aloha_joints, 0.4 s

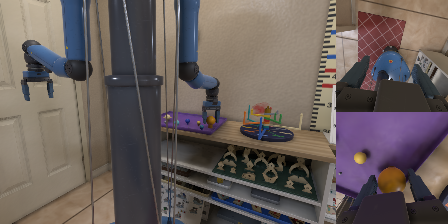R joints 43 -5 89 0 -83 -45, 322 -448 47, 0 1 -100, 3 -100 -1, 68. L joints 53 -5 119 1 -112 -3, 279 450 226, 2 3 -100, 76 -65 0, 94. Torso joints 808. Base. Camera -702 -29 339, 97 -15 -21, -15 -99 -1
[0.933, -0.095, 2.077, 0.020, -1.956, -0.057, 1.00, 0.751, -0.083, 1.545, -0.001, -1.450, -0.780, 0.73, 0.808, 0.000, 0.000, 0.000]

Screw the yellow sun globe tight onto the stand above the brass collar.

[0.933, -0.095, 2.077, 0.019, -1.956, -0.056, 1.00, 0.751, -0.082, 1.534, -0.002, -1.437, -0.780, 0.73, 0.808, 0.000, 0.000, 0.000]
